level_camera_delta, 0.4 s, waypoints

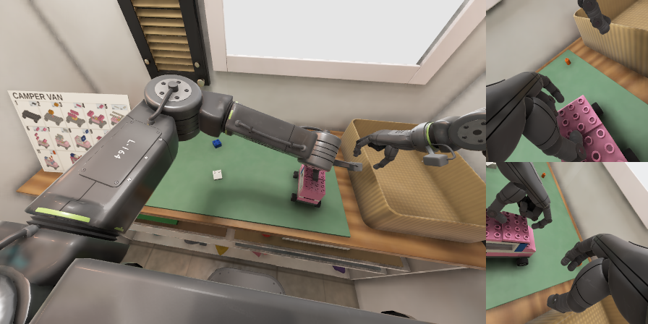R 354 357 296, 0 100 1, -53 0 85, 44, tips 12 11 105, 20 67 106, 6 67 105, -9 34 55, -18 33 50. L 230 418 300, 20 98 -8, -29 -2 -96, 30, tips 13 -10 92, 13 -69 93, 6 -36 58, -8 -34 51, -18 -33 46. Base. Head 8 51. Camera 540, 0 78 62, 100 0 0

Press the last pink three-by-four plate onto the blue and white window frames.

R500500500500500500499t500500500i500499500m500499500r500500500l500500500 L500499499502528499487t501492498i502511499m500500505r500500504l500500504 B500500500 E499500
